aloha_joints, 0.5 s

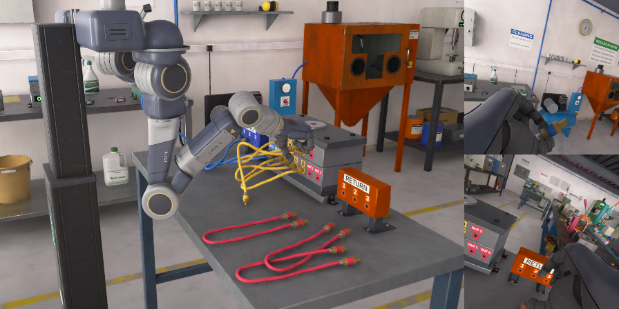R joints -10 2 38 133 27 -81 -7, 432 -261 1078, 37 20 -91, 92 -17 35, 20, tips 15 22 125, 15 71 126, 6 43 74, -10 40 66, -21 40 59. L joints 32 58 41 120 2 -96 18, 356 586 1321, 83 19 -52, -1 -94 -35, 5, tips 17 -32 124, 16 -59 126, 6 -45 62, -10 -43 55, -22 -42 51. Torso joints 680. Base. Camera -255 -1199 1445, 44 84 -31, 89 -46 0
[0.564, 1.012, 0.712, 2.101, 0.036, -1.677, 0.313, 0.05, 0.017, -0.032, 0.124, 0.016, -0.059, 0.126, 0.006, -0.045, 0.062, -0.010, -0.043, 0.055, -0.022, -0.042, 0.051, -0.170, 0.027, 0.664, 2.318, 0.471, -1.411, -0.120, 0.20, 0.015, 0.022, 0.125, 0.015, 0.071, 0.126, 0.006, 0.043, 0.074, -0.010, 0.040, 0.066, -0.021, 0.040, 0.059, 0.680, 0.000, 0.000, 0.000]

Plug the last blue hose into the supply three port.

[0.480, 0.906, 0.712, 2.155, -0.007, -1.639, 0.351, 0.00, 0.020, -0.056, 0.115, 0.020, -0.036, 0.116, 0.006, -0.045, 0.062, -0.010, -0.044, 0.055, -0.021, -0.041, 0.051, -0.170, 0.028, 0.664, 2.317, 0.471, -1.412, -0.120, 0.20, 0.014, 0.023, 0.124, 0.015, 0.071, 0.126, 0.006, 0.043, 0.074, -0.010, 0.040, 0.066, -0.021, 0.040, 0.059, 0.680, 0.000, 0.000, 0.000]
